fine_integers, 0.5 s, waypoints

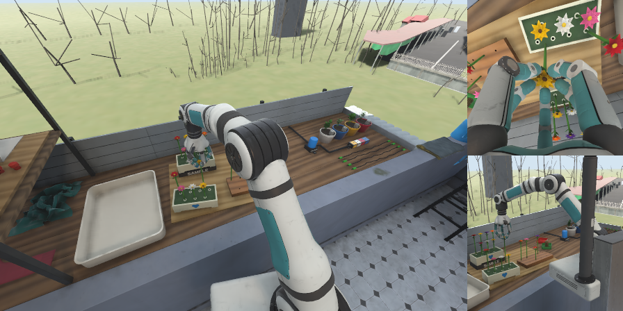R 648 231 287, 0 -1 -100, 92 38 0, 30, tips 0 -23 146, 19 -6 146, 14 19 146, -13 18 146, -22 -7 146. Base. Camera 26 175 864, 73 -12 -67, -16 -99 0
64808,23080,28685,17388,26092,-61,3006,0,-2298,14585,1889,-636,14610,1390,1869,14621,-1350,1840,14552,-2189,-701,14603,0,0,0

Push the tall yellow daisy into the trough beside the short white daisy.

64564,30531,27829,17587,26010,49,1526,0,-1514,14191,962,-354,14115,620,832,14033,-762,1096,14074,-1142,-390,14101,-1,1,0
